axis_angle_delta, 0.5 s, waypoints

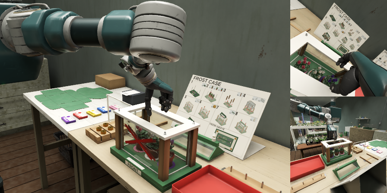R 451 -204 237, 1 -1 -100, 100 -1 1, 55, tips 15 12 124, 24 82 126, 6 82 125, -10 40 66, -22 39 59. Base. Camera -129 -850 565, 60 74 -30, 78 -63 1

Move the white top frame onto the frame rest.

position: -0.5 0.3 0.2; rotation: -0.15 -0.56 0.82 0.6; gripper: 5.5; thumb: 0.0 0.0 0.0; index: 0.0 0.0 0.0; middle: 0.0 0.0 0.0; ring: 0.0 0.0 0.0; little: 0.0 0.0 0.0
base: -5.2 3.1 0.6
